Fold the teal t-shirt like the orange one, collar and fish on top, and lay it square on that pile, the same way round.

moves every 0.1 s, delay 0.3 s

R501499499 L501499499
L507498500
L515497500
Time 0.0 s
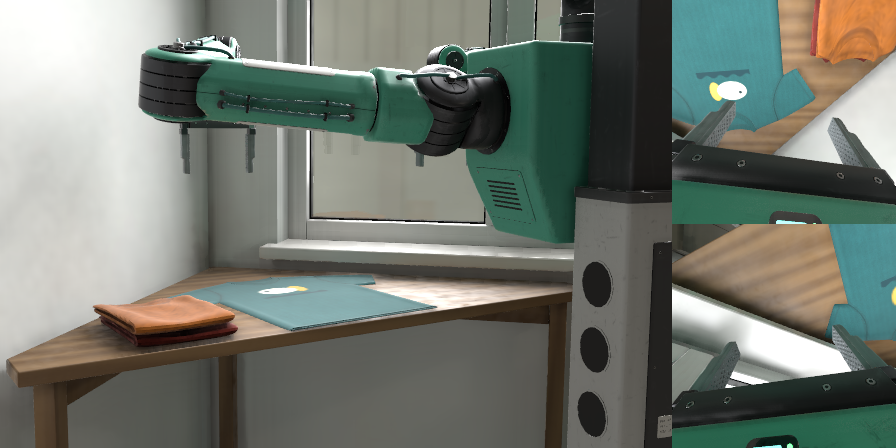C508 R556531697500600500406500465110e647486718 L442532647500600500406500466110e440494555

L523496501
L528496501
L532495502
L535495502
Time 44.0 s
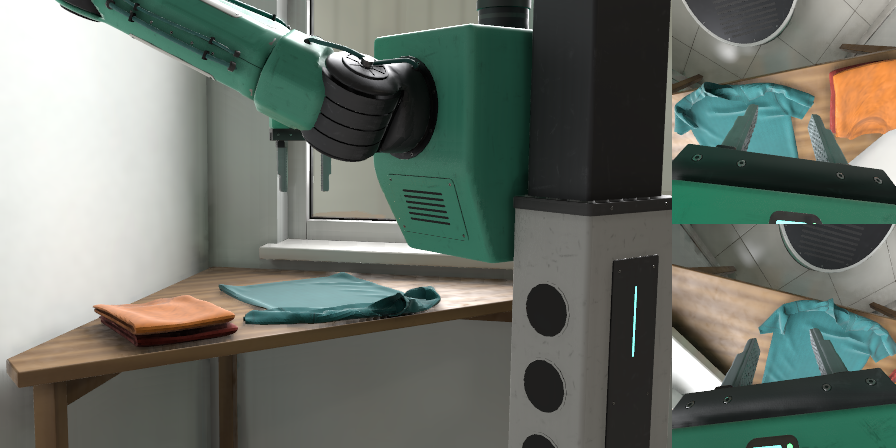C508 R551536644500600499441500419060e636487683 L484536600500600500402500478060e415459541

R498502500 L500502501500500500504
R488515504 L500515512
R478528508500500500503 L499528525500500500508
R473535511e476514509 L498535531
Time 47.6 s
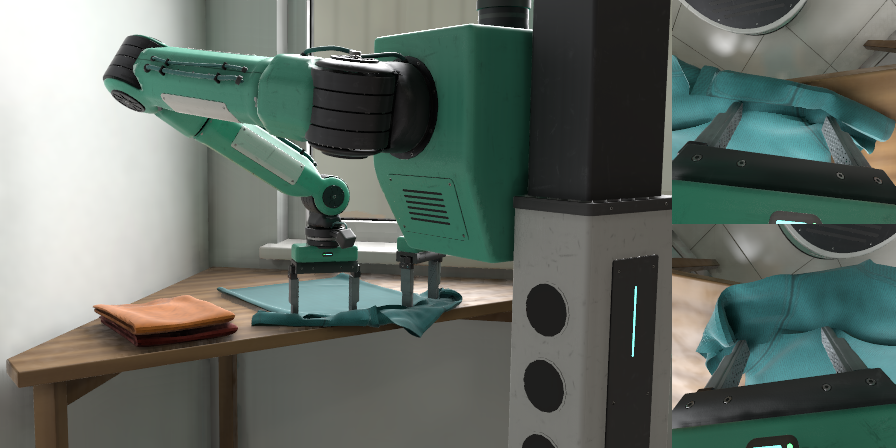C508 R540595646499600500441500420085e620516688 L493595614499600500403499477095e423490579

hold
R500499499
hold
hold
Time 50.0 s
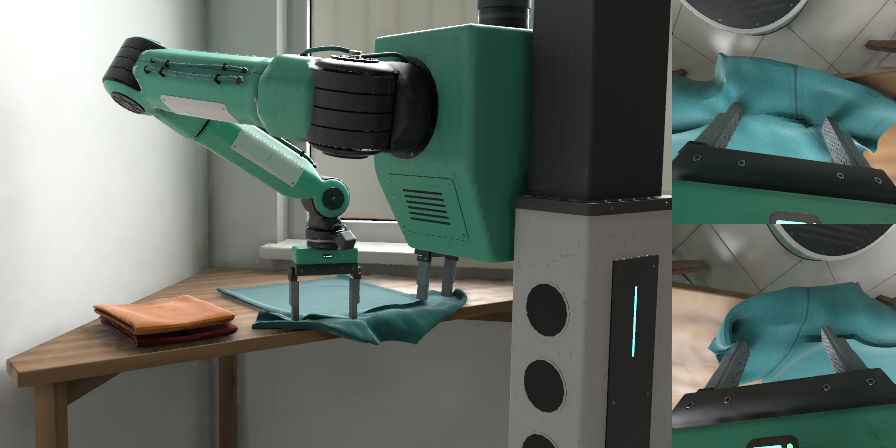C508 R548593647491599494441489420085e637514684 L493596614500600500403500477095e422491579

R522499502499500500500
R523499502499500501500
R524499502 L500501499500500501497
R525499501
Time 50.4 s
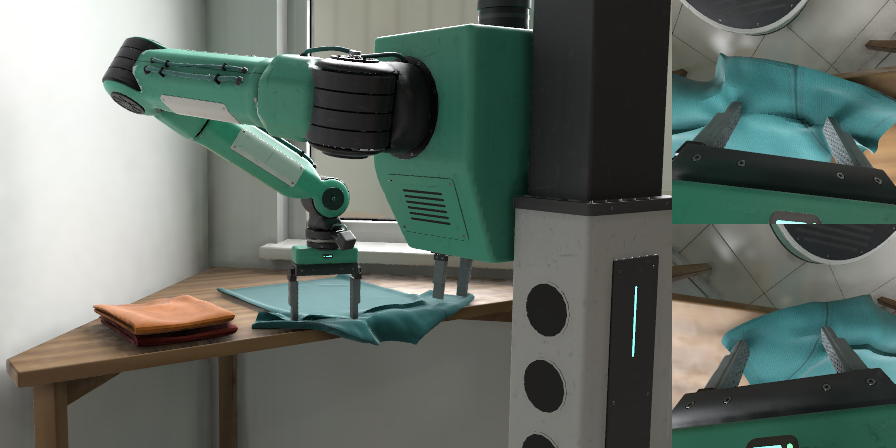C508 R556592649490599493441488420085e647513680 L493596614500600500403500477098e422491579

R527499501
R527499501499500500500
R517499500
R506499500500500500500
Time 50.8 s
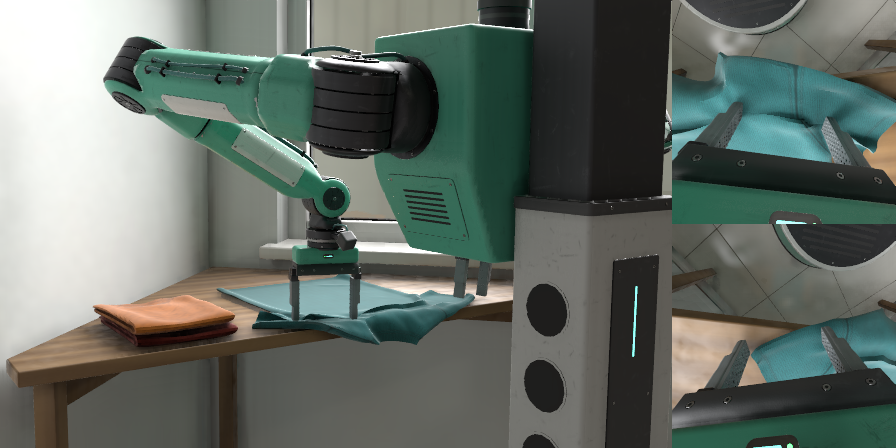C508 R566592650489599493441487420085e660511673 L494596614500600500403500477095e423491579

L499501498499500500503
L499501498
L500501499500500500497
hold
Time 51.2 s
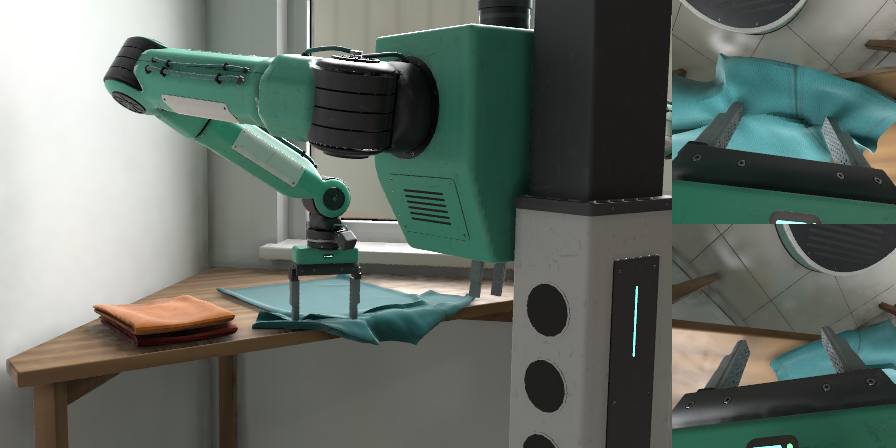C508 R571592650488599492441487420085e665511670 L493595614500600500403500477098e423491579

hold
hold
R499486500501501499496 L500490498500499500497
R497473502501502499492 L501479498500498500493
R495468503501503498500 L502473498500498501500
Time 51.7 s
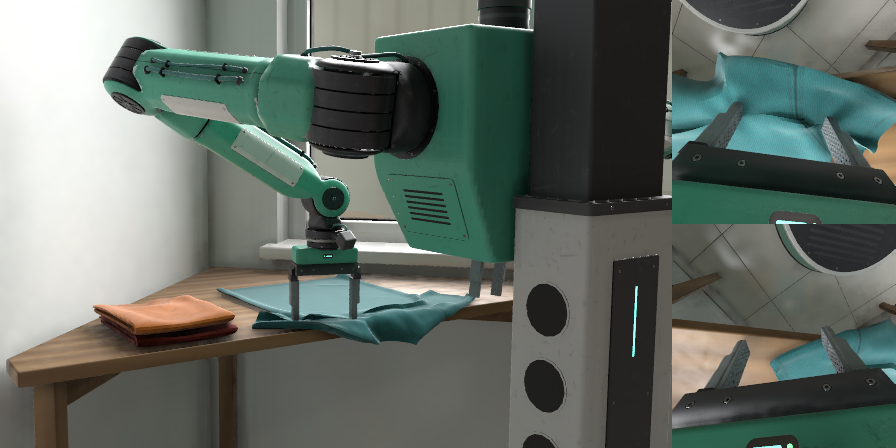C508 R571592650488599492441487420085e665511670 L493596614500600500403500477095e423491579

R494469504501503498496e493488506 L503472499500498501497e502481497
R492471506501502498500 L503473499500498500500e501481495
R491472507501502498497 L503474500500497499495e500483494
R490474508501502497500 L503474499
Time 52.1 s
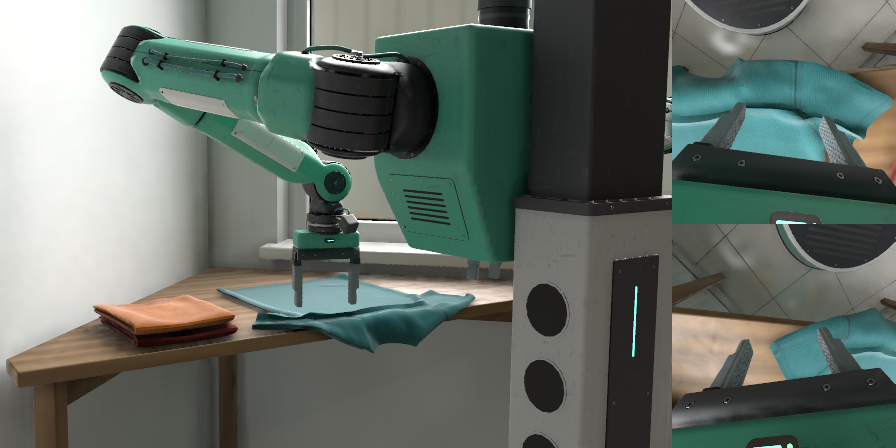C508 R569581652490599494438489422073e664507671 L494586614499600500403499474085e422484577

R489475508501502498495 L504474500500498500495
R487478509501503498500 L506476500500496500500
R486479510501504498496 L507476501500495500494
R483480512501504499500 L509476501500495500500
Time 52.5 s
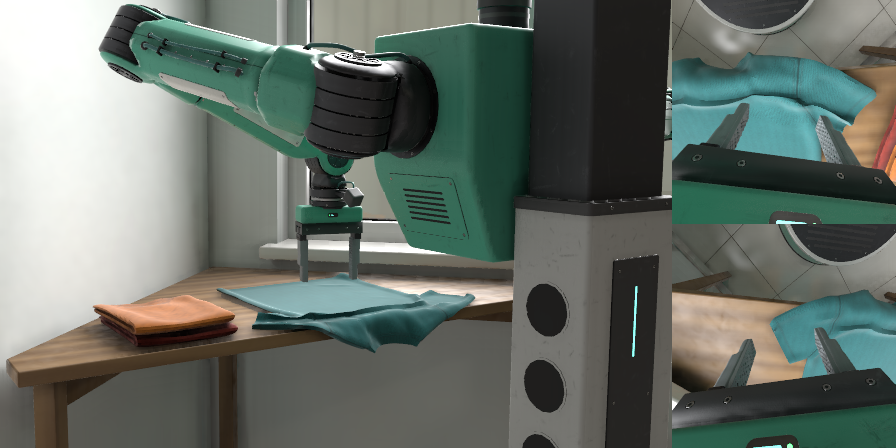C508 R565570655493600496436492424065e660502674 L496575614500600500404500471075e423477575

R481480513501504499496 L510476502500495500494
R479481515501503499500 L513476503500494500500
R477481516501503499495 L514477503500494500494e511484505
R474482518501504499500 L516477504500495500500
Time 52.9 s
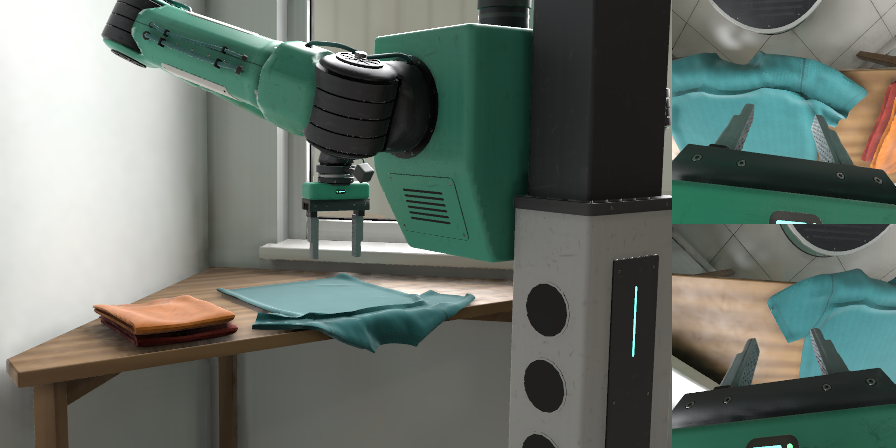C508 R558561661495600497431495428057e653499678 L499565615500600500407500464063e424472574

R472483519501504499496e470488511 L518477505500495500495
R470484521501504499500 L520478505500495500500
R468485522501504499496 L521478505500495500494
R466486523501503499500 L522478506500494500500
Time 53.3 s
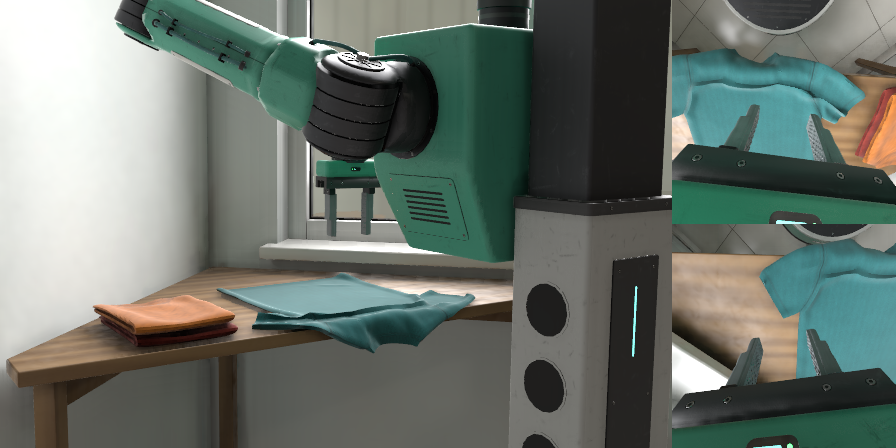C508 R548554669497600498427497431048e642495682 L506555617500600500410500456052e430465577

R465487525501503499496 L523479507500494500494
R464488526501504499500 L525479507500495500500e519487513
R465491524501504499500 L524481507500495499500e519488512
R477494515 L515488504
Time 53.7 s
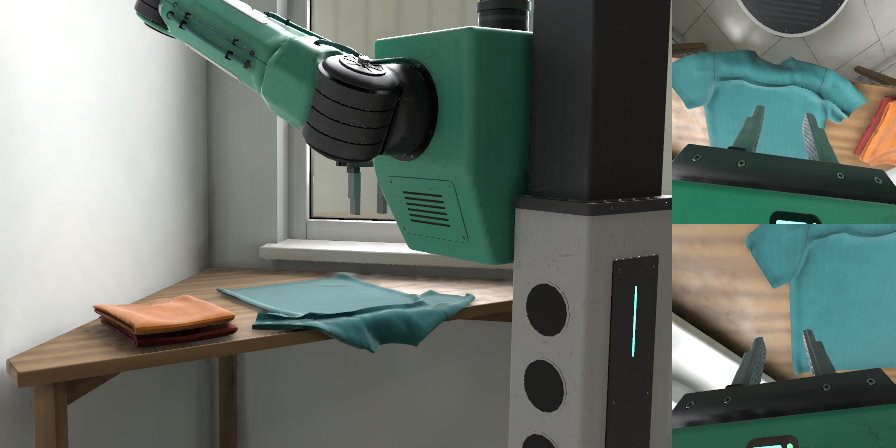C508 R534549679499600499424499435040e627492686 L515546620499600500414499449040e437460582

L505496500
R499499499
hold
R499501500 L502501501501499500500
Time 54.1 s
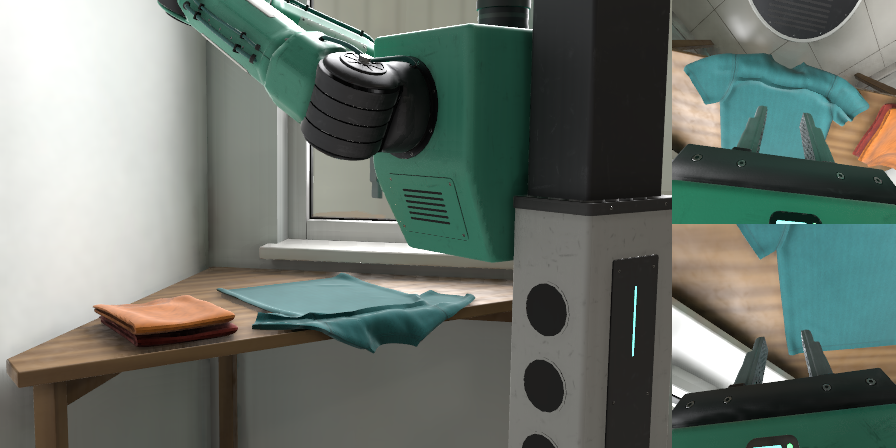C508 R524546686500600500422500438040e617490688 L522542622500600499417500445040e442456585

R493508508500501500500 L513510514500497500500
R487516516 L526520527500495500500
R485521520500502500500 L532525534500494500500
R486522520500502500497 L532525534500493500500e536515532
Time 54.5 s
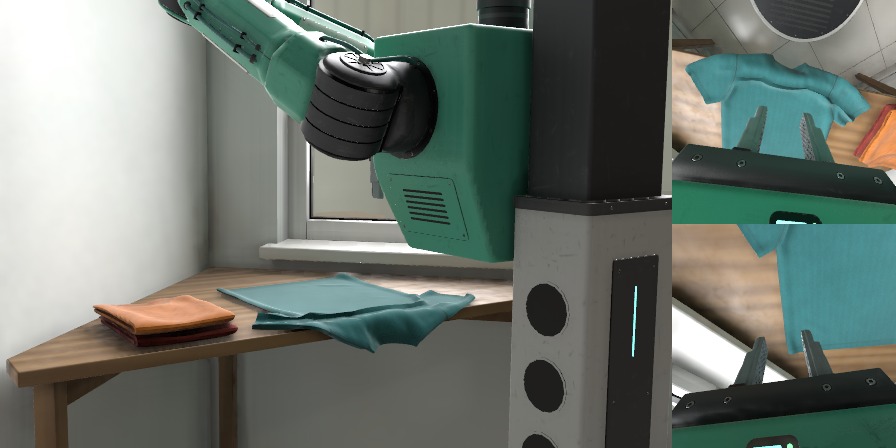C508 R523547687500600500422500438040e616491688 L524543624500600500418500443040e444457587

R486519518 L530524531501493500500e535517529
R486519516501501501500 L528524528501493500500e533519526
R486519516 L526523527501493500500
R488520515501502500500 L525523526501493500500
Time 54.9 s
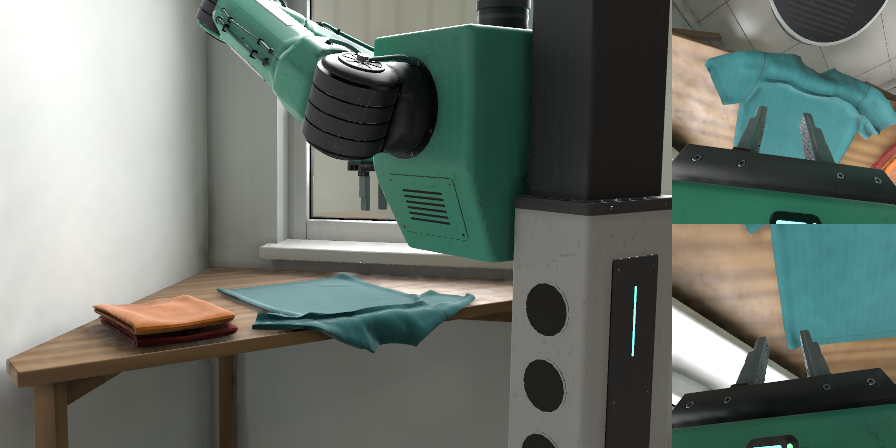C508 R517557696500600499420500440037e609496689 L537554639500600499423499436040e460464601

R489518514e484507500 L523522524501493500500
R489518512500502500500 L520522522501493500497
R490517511 L518521519501493500500
R492518509501501500500 L516521517501493500500
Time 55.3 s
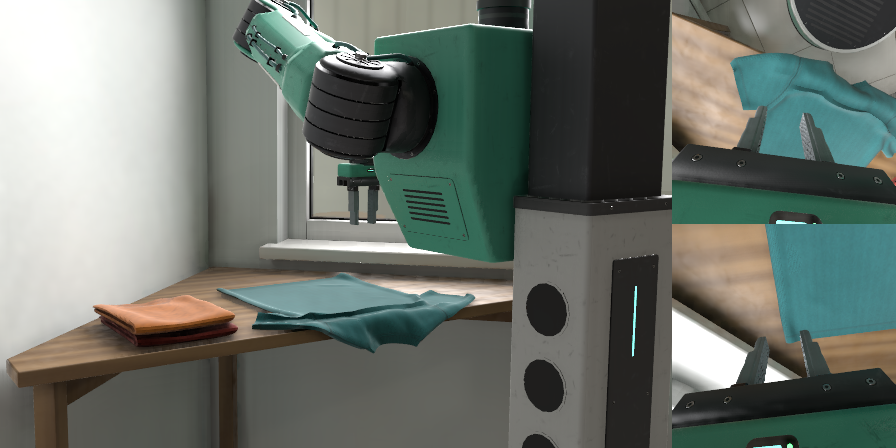C508 R511566703500600500419500442037e603499689 L548564650499600499430499428040e472472610

R494518508501502500500 L513520514501493500500
R494518507 L511519512501494500500
R495518505 L507519509501494500500e505528507
R496518503500501500500 L505519506500494499500e498535506
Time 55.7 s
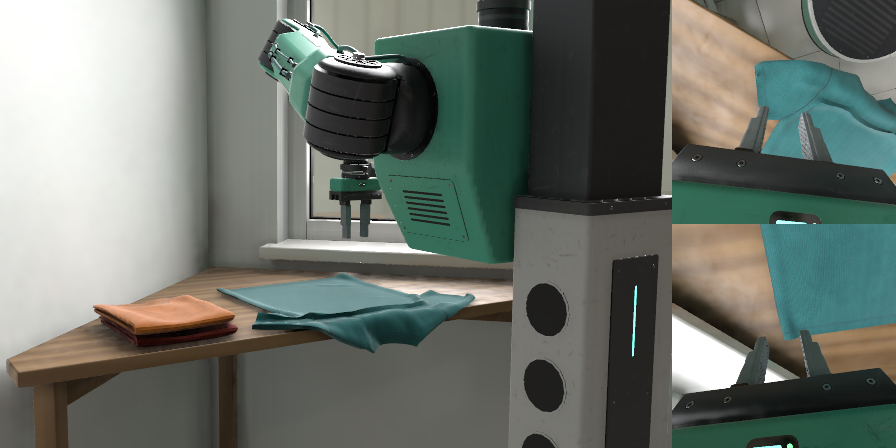C508 R508573707500600500418500443037e598504689 L555573658499600499438499421037e481480615

R497517502 L503519504500495499500e496534504
R498517501 L502518502e498531503
R499516501 L502517501501499500500e500524502
R499515501 L501517501501499500500e503518502
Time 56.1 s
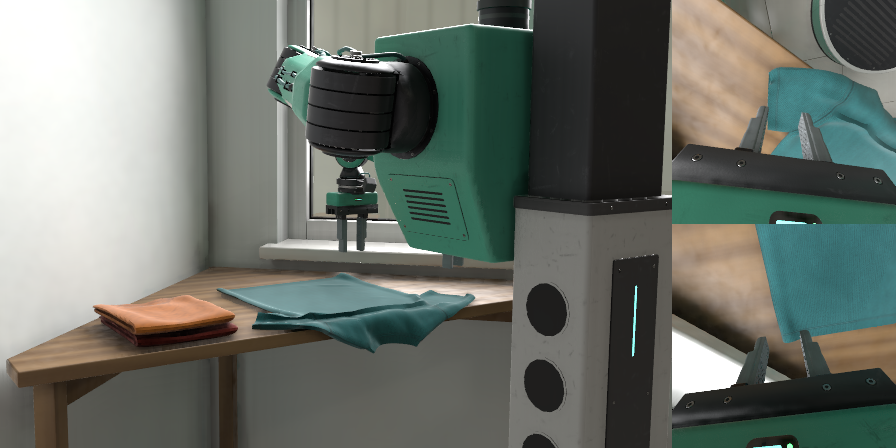C508 R506581710500600499417500445037e595508689 L558581661500600499445499417037e482492617

R499516501 L500517501500499500500e501520501
R499516500e496506498 L500516500500499500500e499526500
R499516499e494509499 L500515500500498500500e501523499
R499514499 L500513500
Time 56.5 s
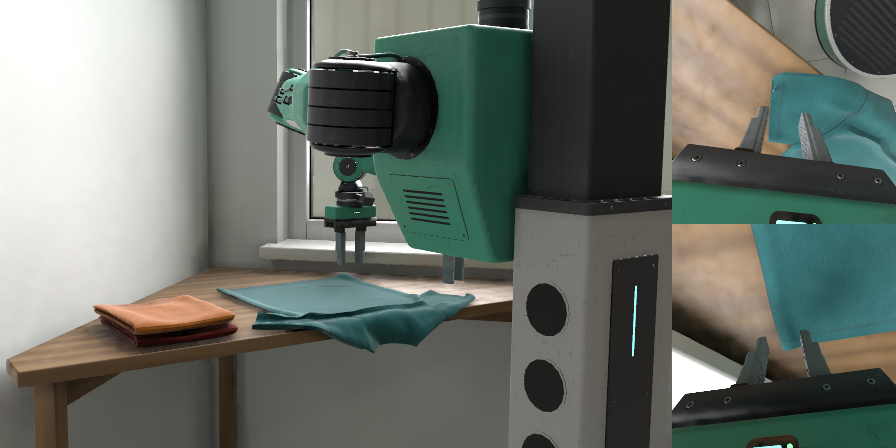C508 R505589710500600499417500445037e594511688 L558589662500600500446500416037e483501618

R500508499 L500508499
L500502499
R500498499501500500500
hold
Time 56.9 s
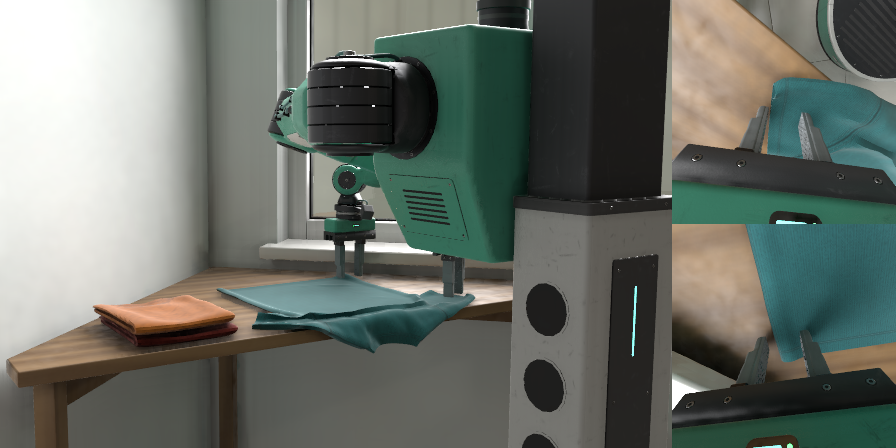C508 R505595711500600499417500445037e593514688 L558595663500600499448499415037e483507618

R500499499
L500500499
R499502498 L500502499
R498505498500500500493 L500505499501500500493
R498504498 L499504498
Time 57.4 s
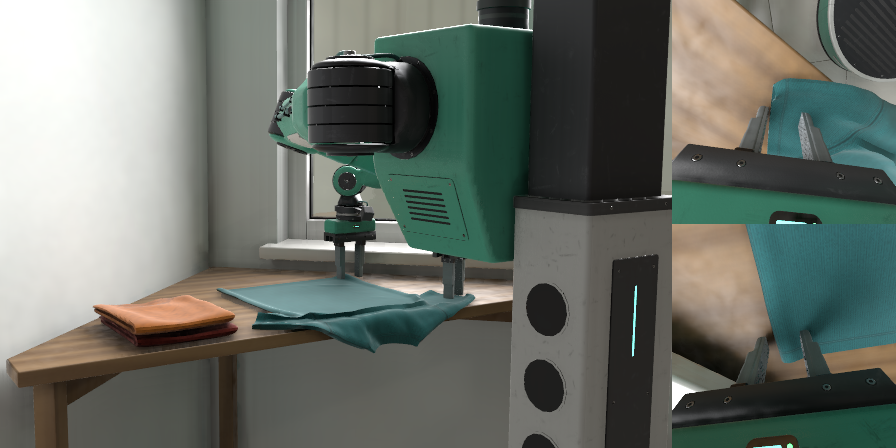C508 R505595711500600500417500445037e593514688 L558595663500600499448500415037e483508618

R498501498500500500487 L499502498500500500494
R499501498 L499502498
R498501498500500500493 L498502497500500500494
R498501497 L498502496
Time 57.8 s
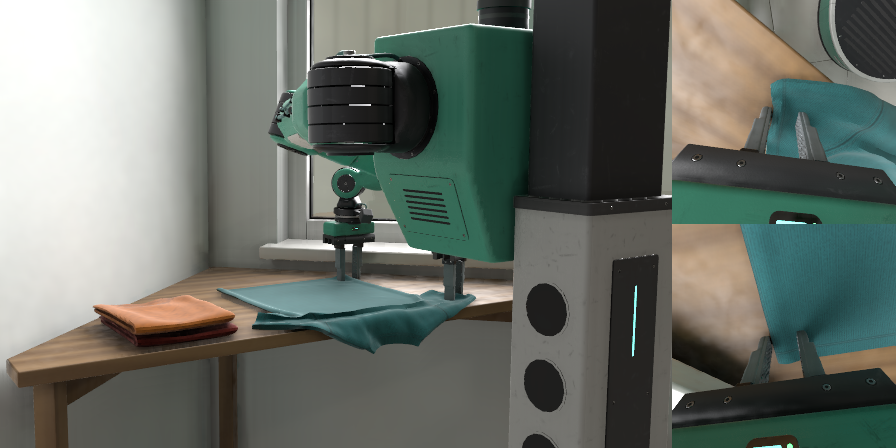C508 R504596710500600500417500445024e592515688 L558596662500600500448500415024e483508618

R498501497500500500494 L498502496500500500494
L497502496
R499501498500500500497 L497502496500500500496
R498501498 L497502495
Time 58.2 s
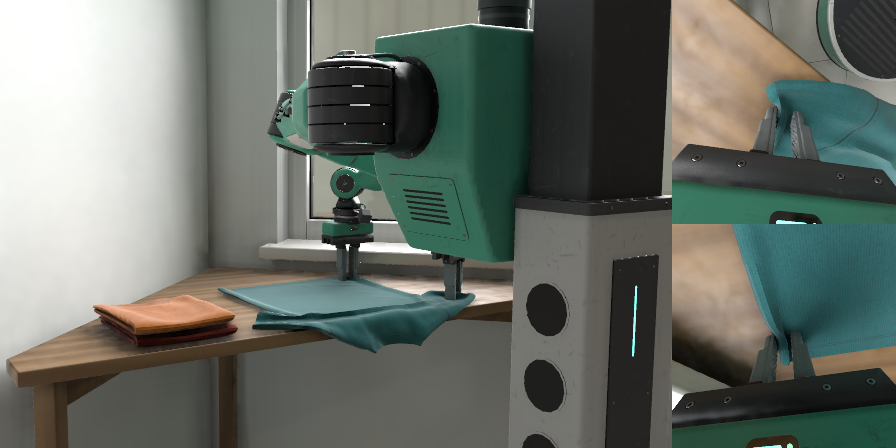C508 R504596710499600500417499445011e591515688 L558596662500600499448499415012e482508618

R499501498500500499497
L498502497
R500501498500500500505
hold
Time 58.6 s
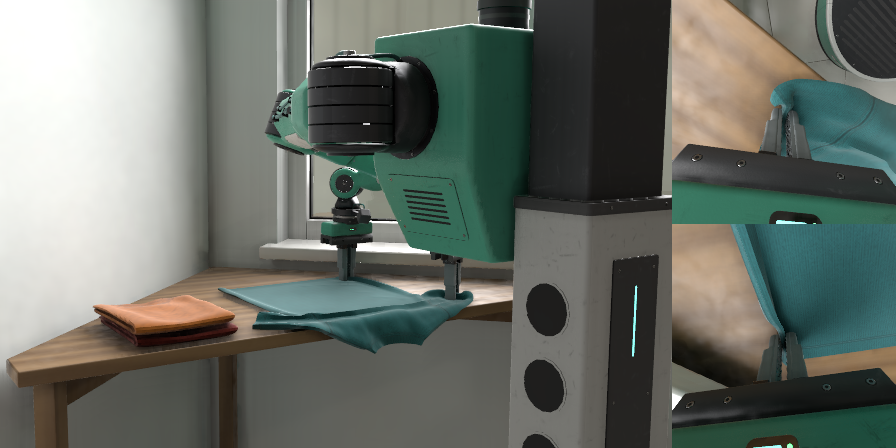C508 R503596709499600500417499445003e591515687 L557596661500600499448500415007e481508618

R500501499500500500495 L499502498500500500495
hold
L498502498
hold
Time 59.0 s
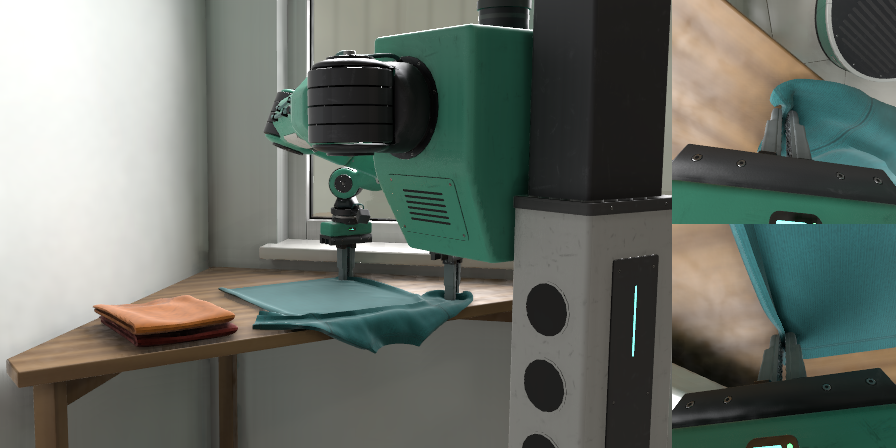C508 R503596709499600500417499445005e591515687 L557596660500600500448500415006e481508618

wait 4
R500499498 L498496498
R499496498 L497489497
R499493498 L496483497501501500500
R498491498 L495479496501503500500
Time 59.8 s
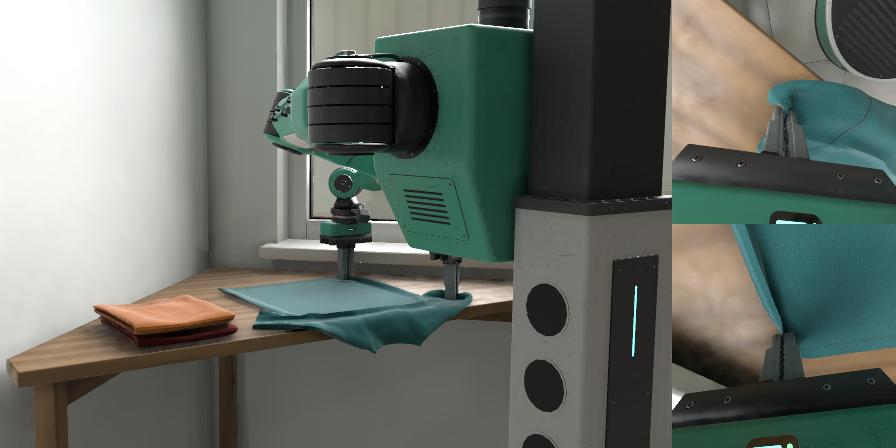C508 R503596709500600500417499445002e591515687 L557596660500600499448500415003e481507617

R498490497 L493478494500504500500
R496490496 L490478492500505500500e489484497
R495491496 L486477490500506500500
R494491495 L484478488500508500500
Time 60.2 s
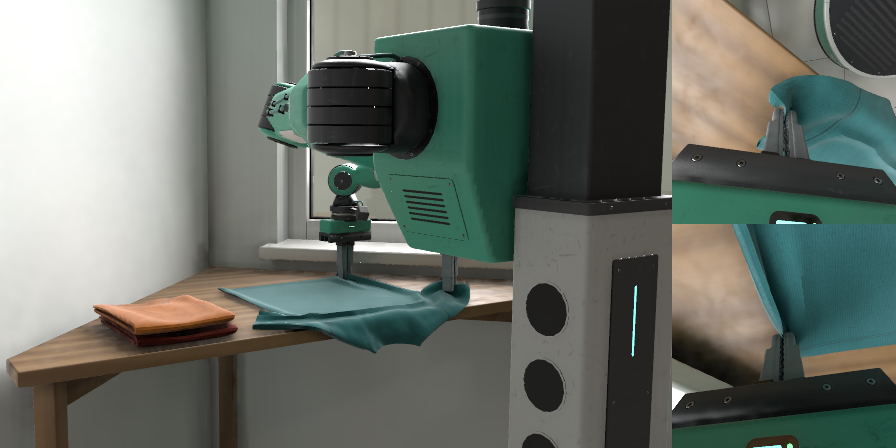C508 R502593709500600500417499445002e590514688 L555589659500600500445500416003e477503617

R492490494 L480479486499509500500
R491490493 L478480484500511500500
R491491493e491495498 L475482482500512500500
R490492493 L472484481500513500500
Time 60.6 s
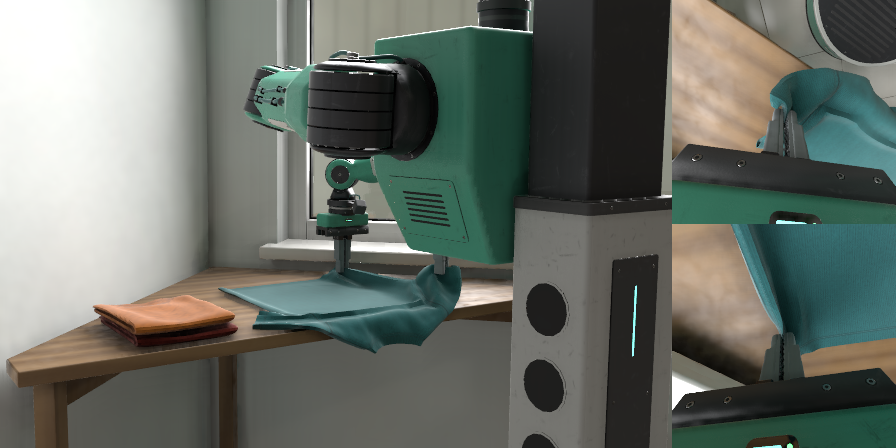C508 R500590707500600500417500445002e589513687 L549580655500600500437500422003e469496614

R489492493 L470487480499514500500
R489494492 L469492479499515500500
R488495492 L469495479500515500500
R489497492 L470498479500515501500
